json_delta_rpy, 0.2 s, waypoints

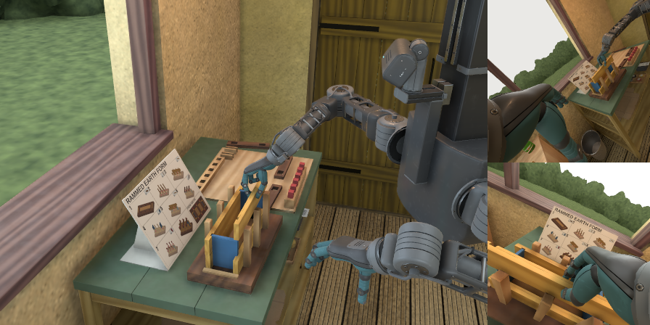R 462 -359 225, 11 16 -98, 85 -53 1, 10, tips 15 32 124, 24 57 125, 5 58 125, -10 43 56. L 470 328 433, 13 -23 -97, -48 84 -26, 96, tips 15 12 123, 21 -106 124, 4 -106 125, -13 -107 122. Base. Camera 848 1048 1104, -22 -86 -46, -97 24 0

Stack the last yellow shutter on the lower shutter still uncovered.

{"right": {"position": {"x": -1.8, "y": 2.2, "z": -14.0}, "rotation": {"roll": 0.1, "pitch": -0.1, "yaw": 0.0}, "grip": 0.00, "thumb": {"thumb_x": 4.7, "thumb_y": 29.0, "thumb_z": -12.0}, "index": {"index_x": -3.8, "index_y": -16.9, "index_z": -7.8}, "middle": {"middle_x": -0.1, "middle_y": -12.5, "middle_z": -6.1}, "ring": {"ring_x": 0.0, "ring_y": 0.1, "ring_z": 0.0}}, "left": {"position": {"x": 0.1, "y": 0.0, "z": 0.0}}, "base": {"forward": 0.1, "left": -0.1, "turn_left": 0.0}}
